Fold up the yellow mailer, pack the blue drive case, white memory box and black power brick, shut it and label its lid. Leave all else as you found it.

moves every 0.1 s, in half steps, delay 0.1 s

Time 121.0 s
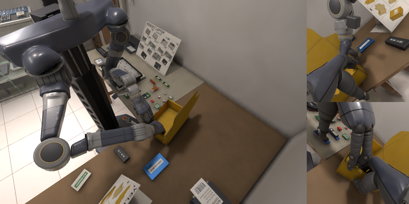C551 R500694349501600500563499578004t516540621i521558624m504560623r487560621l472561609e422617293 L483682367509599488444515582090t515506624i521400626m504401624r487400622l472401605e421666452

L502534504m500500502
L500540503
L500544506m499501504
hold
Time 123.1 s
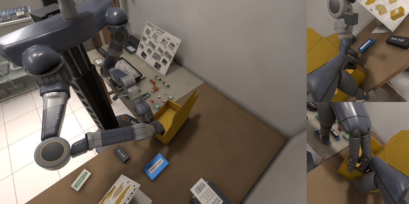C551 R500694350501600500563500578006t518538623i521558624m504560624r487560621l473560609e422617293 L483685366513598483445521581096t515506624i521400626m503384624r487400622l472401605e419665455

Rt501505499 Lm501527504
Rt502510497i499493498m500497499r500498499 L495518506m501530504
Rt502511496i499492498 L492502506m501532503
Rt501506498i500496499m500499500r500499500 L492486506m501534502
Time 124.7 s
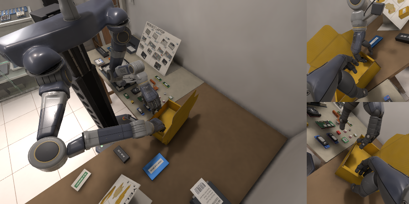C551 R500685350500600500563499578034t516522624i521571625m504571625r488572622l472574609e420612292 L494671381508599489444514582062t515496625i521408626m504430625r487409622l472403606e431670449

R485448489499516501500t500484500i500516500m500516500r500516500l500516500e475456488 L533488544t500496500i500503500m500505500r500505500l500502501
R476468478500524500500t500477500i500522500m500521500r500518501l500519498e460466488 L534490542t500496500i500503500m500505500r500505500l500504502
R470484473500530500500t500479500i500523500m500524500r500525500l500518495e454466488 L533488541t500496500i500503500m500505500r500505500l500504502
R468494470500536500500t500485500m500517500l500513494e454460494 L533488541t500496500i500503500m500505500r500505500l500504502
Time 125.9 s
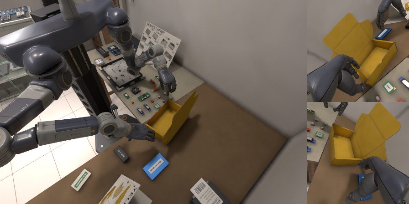C551 R483672333500600500598499522096t515490624i521603625m504603625r488604622l472602603e395592289 L518663406507599488453513587031t515481625i521420626m504449626r488428622l472418609e464670472

R493500469499538501500 L534490528500518500500t500495500i500506500r500506500l500504500
R501502469500536500500 L532488530500518500500t500495500i501506500r500506500l500504500
R509506470500536500500 L532488530499520499500t500494500i501506500r500506500l500504500
R516506471500536500500 L535490530499520499500t500494500i500507500r500506500l500505500
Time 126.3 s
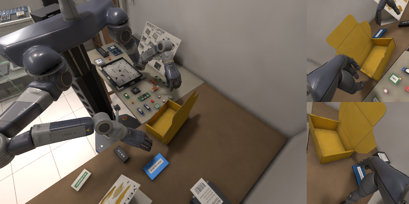C551 R481672325500600501600500493096t515490624i521603625m504603625r488604622l472602603e389600289 L525661412505599488466513593022t515475625i521427626m504450626r488435622l472424609e474666480

R521508471499536501500 L535490530500518500500t500494500i500507500r500506500l500505500
R528508472497536500500e535530497 L532490530500518500500t500495500i500507500r500506500l500505500
R534510472499538499500e542528498 L532490530500520500500t500495500i500507500r500506500l500505500
R535510470500538500500 L525490523500516500500t500495500i500507500r500506500l500505500
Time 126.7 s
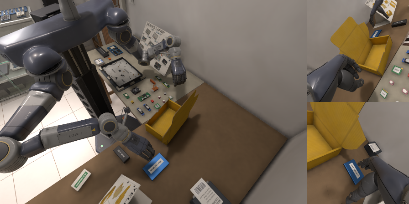C551 R486674319500600500594500466096t515490624i521603625m504603625r488604622l472602603e393608289 L533658418503599487481514597011t515468625i521436626m504450626r488443622l472430609e482660486

R534510472500536500500 L512494511t500494500i500507500l500505500
R533510473500536500500 Lt500494500i500507500l500506500
R530512476500536500500 Lt500494500i500507500l500506500
R529520480499530499500e550518508 Lt500498499i500503499l500508500
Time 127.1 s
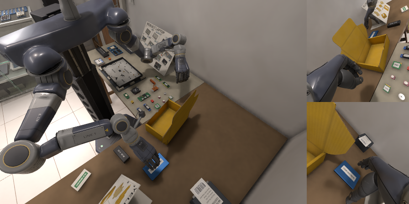C551 R494676312500600501580501440096t515490624i521603625m504603625r488604622l472602603e403614290 L537657421502599486488514598000t515462625i521444626m504450626r488448622l472436609e486657488

R530530482497522500500 Lt500493498i499505498m500502499l500509500
R528540487499512501500 Lt501491497i499507497
R524552495500504500500 Lt501488496i500505497m500503498
R514546499 Lt501496499i500500499m500500499
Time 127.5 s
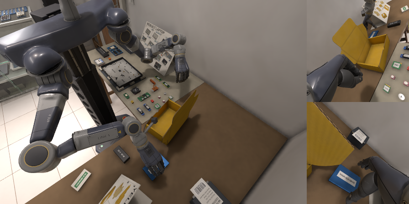C551 R502685308499600500568501427096t515490624i521603625m504603625r488604622l472602603e414621292 L537657421502599486488514598000t514459624i521450625m504451625r488449622l472447609e486657488

R504520501 Lm500499500
R499502501 Lt501497499i500499500
Lm500501500
Lm500501500
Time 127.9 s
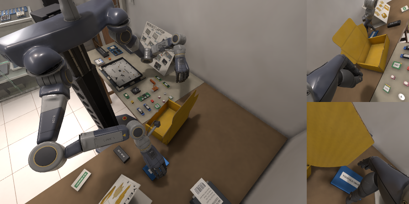C551 R503689308500600500568500427096t515490624i521603625m504603625r488604622l472602603e415622293 L537657421502599486488514598000t514460625i521451625m504450625r488449622l472447609e486657488

hold
hold
R497498500 L496498499
hold
R499498499
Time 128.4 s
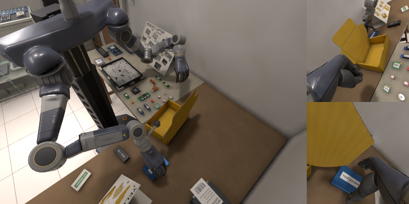C551 R503689308500600500569500427096t515490624i521603625m504603625r488604622l472602603e415622293 L536657421502599486488514598000t514460625i521451625m504450625r488449622l472447609e486657488

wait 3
R497500500
Lt500497498i501498500
Li501498500
Li501499500
R499502501 Lt501496499
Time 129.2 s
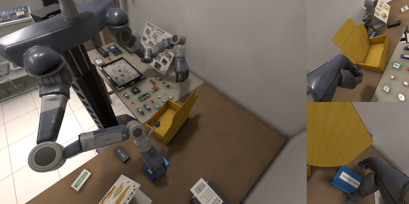C551 R503689307500600500569500427096t515490624i521603625m504603625r488604622l472602603e415622293 L536657421502599486488514598000t514460624i522451625m504451625r488449622l472447609e486657488

R496518502e503504503
R493534502e503512506
R496536502
R497530500 Lt500496499
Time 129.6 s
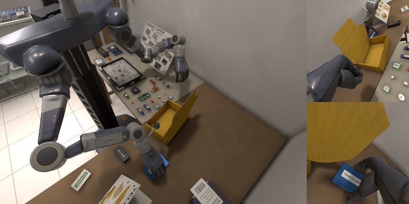C551 R502695308499600500569500427096t515490624i521603625m504603625r488604622l472602603e415625294 L536657421502599486488514598000t514460624i522451625m504451625r488449622l472447609e486657488

R497526500
R497524500
R496516502500502500500
R499504501
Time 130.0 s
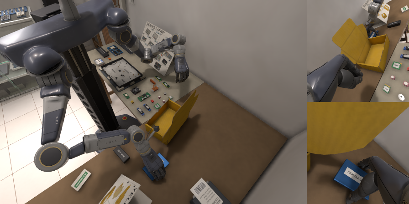C551 R502700308500600500568500427096t515490624i521603625m504603625r488604622l472602603e414627295 L536657421502599486488514598000t514460624i522451625m504451625r488449622l472447609e486657488

R499500501
Li500498500
Rt500506500i500497500m500495500r500496500l500497502 Li500498500
Li500498500
Rt500506500i500495500m500494500r500496500l500497502 Li500498500
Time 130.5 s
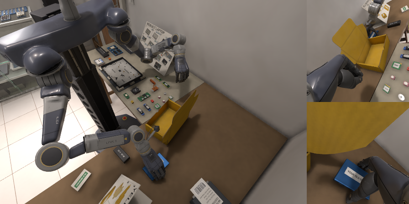C551 R502700308500600500568500427092t515494624i521600626m504602625r488602622l472601604e415628295 L536657421502599486488514598000t514460624i522451625m504451625r488449622l472447609e486657488

Rt500506500i500496500m500494500r500495500l500498501 Li500498500
Rt499507501i500495500m500494501l500497501 Li500498500
Rt499507501i500496500m500494501r500495500l500495502 Li500498500
Rt500506500i500496500m500494501r500495500l500495502
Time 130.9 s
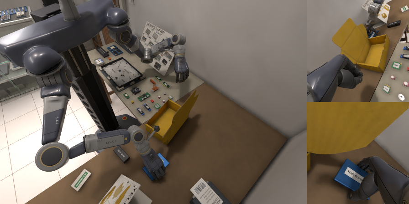C551 R502700308500600500568500427080t515501625i521595625m504597625r488596622l473595607e415628295 L536657421502599486488514598000t514460624i521451625m504451625r488449622l472447609e486657488

Rt500503500i500501500m500495500r500495500l500494502
Rt500497500m500495500r499500500l500495501
Rm500495500r500501500l500497500
Rt500498500m500495500l499500499
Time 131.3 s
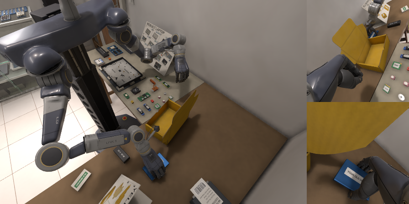C551 R502700308500600500568500427078t515502625i521596625m504594625r487594622l473584611e415628295 L536657421502599486488514598000t514460624i521451625m504451625r488449622l472447609e486657488

Ri500499500m500499500l499506498 Li500498500
Rt500507500i500496500m500498500r500499500l499508498 Li500498500
Rt501514500i499492501m500497500r500498500l499508498
R497498500t501518500i499491501m500495500 Li501498500
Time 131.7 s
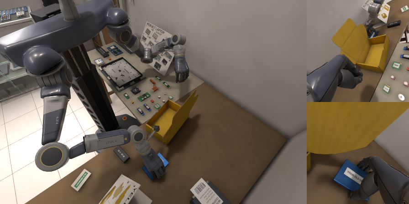C551 R502700308500600500568500427075t515504625i521593625m504593625r488594622l473589609e415628295 L536657421502599486488514598000t514460624i521451625m504451625r488449622l472447609e486657488

R497482500r500498500 Li501498500
R494460500t500516500i500490501m501492500r500497500l500499500e498476490 Li501498500
R483432504500498500500e486460482 Li500498500
R468414511500496500500e472456480 Li500498500
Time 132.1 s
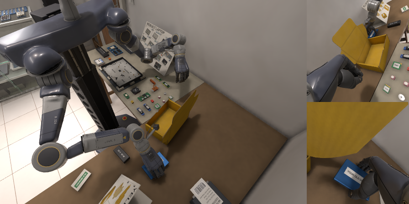C551 R501692308500600500568500427073t515504625i521592626m504592625r487593621l473589609e413623293 L537657421502599487488514598000t514460624i522451625m504451625r488449622l472447609e486657488

R449420526500496500500t500517499i500491500e461464483 Li500498500
R437434542500496500500e460472488 Li500498500
R432450554500494500500e464480492 Li500498500
R432462562500494500500e476488497 L500500500i500498500
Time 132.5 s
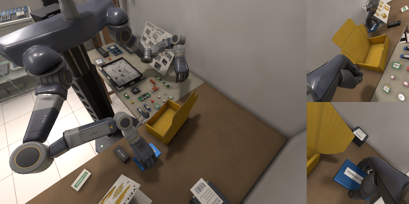C551 R490678315500600500571500429073t515504625i521592626m504592625r488592621l472589609e406618291 L536657421502599486488514598000t514460624i521451625m504451625r488449622l472447609e486657488

R450468576500496500500e506500500 Li500498500
R475472586500494500500e544508505 Li500498500
R515482587501494501500e586516513 L499500501i501498500
R549492583501496501500e613520525 Li501498500
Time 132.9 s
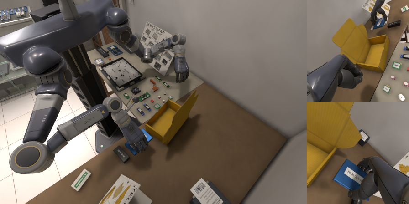C551 R482672331501600500574499432073t515504624i521592625m504592625r488592621l472589609e407617291 L536657421502599487488514598000t514460624i521451625m504451625r488449622l472447609e486657488

R566498579501496501500e618518537 Li501498500
R568496576500494500500e608514545 Li500498500
R566496576500494500500e600510551 Li500498500
R566496576500496500500e595506557 Li500498500
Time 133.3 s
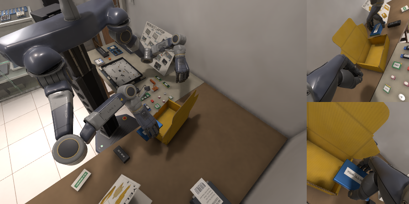C551 R496671349500600500576500435073t515504624i521592625m504592625r488592621l472589609e431621298 L537657421502599487488514598000t514460624i522451625m504451625r488449622l472447609e486657488

R568496573501496499500e586498560 Li500498500
R568496573501494499500e576496562 Li500498500
R568496573e569498566 Li500498500
R561496567499496499500e561496567 Li500498500
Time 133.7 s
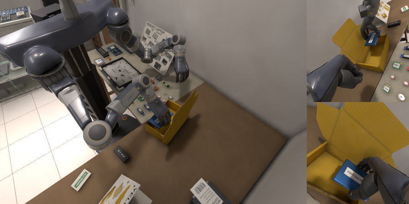C551 R514671367499600500578501438073t515504624i521592625m504592625r488592621l472589609e455621315 L537657421502599487488514598000t514460624i521451625m504451625r488449622l472447609e486657488

R536496541e534494540 Li500498500
hold
R497498497 Li501498500
R496498496501500499500 Li501498500
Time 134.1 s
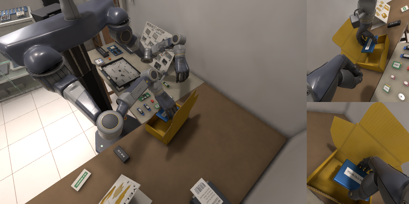C551 R519671373499600500579500439073t515504624i521592625m504592625r488592621l472589609e459620321 L537657421502599486488514598000t514460624i521451625m504451625r488449622l472447609e485657488

R497504497 Li501498500
R501530496 Li500498500
R505558494 Li500498500
R505570494e492530506 Li500498500
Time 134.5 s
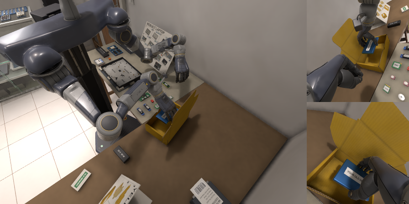C551 R520678372500600500579500439073t515504624i521592625m504592625r488592621l472589609e458624321 L537657421502599486488514598000t514460624i522451625m504451625r488449622l472447609e485657487

R501572496e493526507 Li500498500
R497570497e493528510 Li500498500
R497562500e493526510 Li500498500
R497544500e495520509 Li500498500
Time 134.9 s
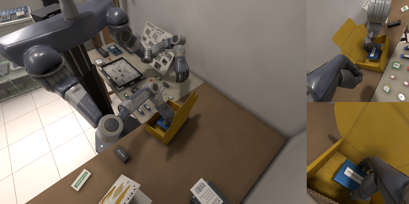C551 R520692372499600500579501439073t515504624i521592625m504592625r488592621l472589609e457628322 L537657421502599486488514598000t514460624i521451625m504451625r488449622l472447609e486657488

R499526499t499517500m499494500r501497500e496512504 Li500498500
R497520497e499508504
R496518499t499513500i500494501m500495500r500498500 Li501498500
R497510500t500505500i500498500m501498500r500499500 Li501498500
